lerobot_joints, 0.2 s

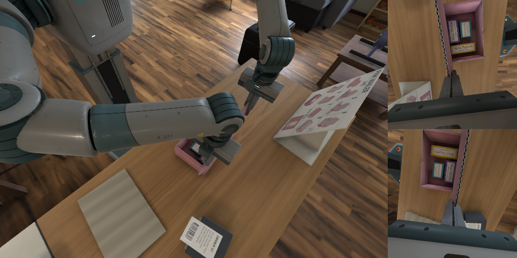R joints 93 24 -102 78 97 -81 -36, 694 -135 194, -4 0 -100, 100 -1 -4, 2. L joints 99 21 -112 77 104 -75 -38, 696 124 194, -4 0 -100, -100 1 4, 2. Torso joints 779. Base. Camera 785 -344 740, -31 43 -85, 79 61 2
{"right_j1.pos": 93.4, "right_j2.pos": 23.9, "right_j3.pos": -102.3, "right_j4.pos": 78.2, "right_j5.pos": 97.1, "right_j6.pos": -81.1, "right_j7.pos": -36.3, "right_grip.pos": 1, "left_j1.pos": 98.8, "left_j2.pos": 20.9, "left_j3.pos": -112.2, "left_j4.pos": 77.2, "left_j5.pos": 104.3, "left_j6.pos": -74.7, "left_j7.pos": -38.0, "left_grip.pos": 1, "t1.pos": 778.9, "forward.pos": 0.0, "left.pos": 0.0, "turn_left.pos": 0.0}

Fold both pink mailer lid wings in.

{"right_j1.pos": 93.6, "right_j2.pos": 23.7, "right_j3.pos": -102.5, "right_j4.pos": 78.4, "right_j5.pos": 97.0, "right_j6.pos": -81.2, "right_j7.pos": -33.4, "right_grip.pos": 1, "left_j1.pos": 98.9, "left_j2.pos": 21.0, "left_j3.pos": -112.3, "left_j4.pos": 77.4, "left_j5.pos": 104.4, "left_j6.pos": -74.6, "left_j7.pos": -35.5, "left_grip.pos": 0, "t1.pos": 778.9, "forward.pos": -0.2, "left.pos": 0.0, "turn_left.pos": 0.0}
